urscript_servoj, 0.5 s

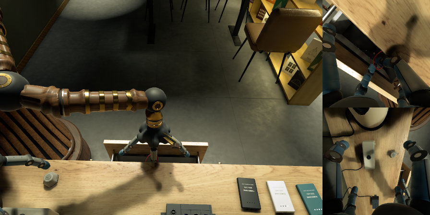R joints 25 87 -84 97 87 -97 -18, 678 -16 1059, 0 0 -100, 0 100 0, 195, tips 0 -110 179, 109 0 179, 0 109 179, -109 0 179. L joints -20 76 101 78 -63 -81 71, 787 410 824, 18 -18 -97, 68 -69 26, 5, tips 0 14 178, 136 0 165, 0 -10 178, -137 0 165. Torso joints 342. Camera 1061 171 1606, -44 44 -78, 69 72 1
servoj([0.4370, 1.5146, -1.4601, 1.6936, 1.5242, -1.6872, -0.3199]) # right
rq_move(0) # right
set_thumb([0.000, -0.110, 0.179]) # right
set_index([0.109, 0.000, 0.179]) # right
set_middle([0.000, 0.109, 0.179]) # right
set_ring([-0.109, 0.000, 0.179]) # right
servoj([-0.3494, 1.3270, 1.7616, 1.3675, -1.1043, -1.4163, 1.2366]) # left
rq_move(249) # left
set_thumb([0.000, 0.014, 0.178]) # left
set_index([0.136, 0.000, 0.165]) # left
set_middle([0.000, -0.010, 0.178]) # left
set_ring([-0.137, 0.000, 0.165]) # left
set_torso([0.342])

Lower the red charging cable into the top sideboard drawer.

servoj([-0.3542, 1.3367, 1.7535, 1.3799, -1.1105, -1.4278, 1.2359]) # left
rq_move(229) # left
set_thumb([0.000, 0.019, 0.179]) # left
set_index([0.146, 0.000, 0.157]) # left
set_middle([0.000, -0.021, 0.180]) # left
set_ring([-0.146, 0.000, 0.158]) # left
